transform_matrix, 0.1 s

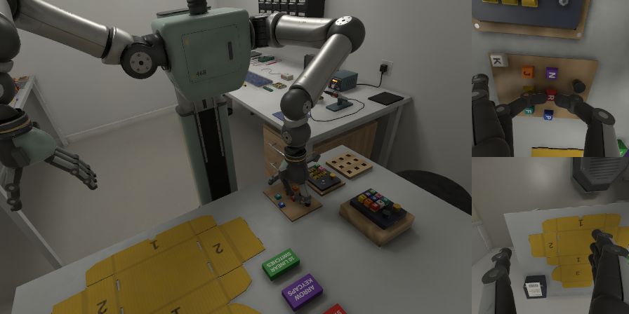R 420 -525 262, 0 0 -100, 0 100 0, 126, tips 0 -75 145, 23 74 147, 0 74 147, -23 74 147. L 516 47 16, 0 0 -100, 100 1 0, 10, tips 0 15 129, 23 -96 134, 0 -12 131, -23 -96 134. Base. Camera 998 -339 603, -76 33 -56, 46 88 -10
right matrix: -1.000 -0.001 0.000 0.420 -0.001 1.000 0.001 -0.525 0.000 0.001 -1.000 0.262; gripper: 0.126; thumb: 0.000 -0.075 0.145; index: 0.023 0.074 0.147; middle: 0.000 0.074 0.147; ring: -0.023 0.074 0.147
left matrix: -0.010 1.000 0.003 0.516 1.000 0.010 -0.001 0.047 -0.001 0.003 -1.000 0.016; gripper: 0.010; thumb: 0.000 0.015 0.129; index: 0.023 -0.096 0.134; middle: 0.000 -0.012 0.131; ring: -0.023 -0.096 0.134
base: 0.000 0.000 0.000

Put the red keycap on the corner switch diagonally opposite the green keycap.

right matrix: -1.000 -0.001 0.001 0.420 -0.001 1.000 0.000 -0.525 -0.001 0.000 -1.000 0.263
left matrix: -0.010 1.000 0.003 0.516 1.000 0.010 -0.001 0.047 -0.001 0.003 -1.000 0.028; gripper: 0.000; thumb: 0.000 0.008 0.125; index: 0.023 -0.089 0.139; middle: 0.000 -0.002 0.124; ring: -0.023 -0.090 0.139
